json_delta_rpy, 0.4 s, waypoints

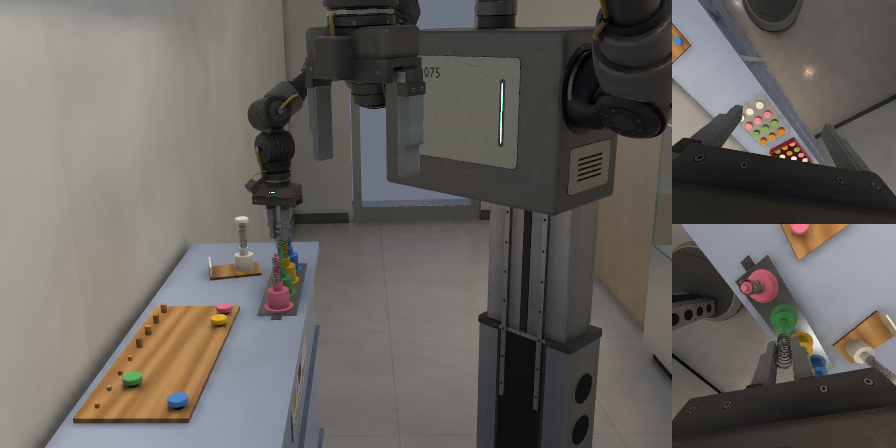R 74 -594 159, 0 0 -100, 45 -89 0, 19. L 576 236 524, 0 0 -100, 0 100 0, 110. Base. Camera 1051 741 657, -63 -73 -28, -75 66 -3

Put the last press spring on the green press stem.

{"right": {"position": {"x": 0.1, "y": -0.1, "z": -44.3}, "grip": 0.12}, "left": {"position": {"x": -0.1, "y": 0.0, "z": 0.0}}, "base": {"forward": -0.1, "left": 0.0, "turn_left": 0.0}}
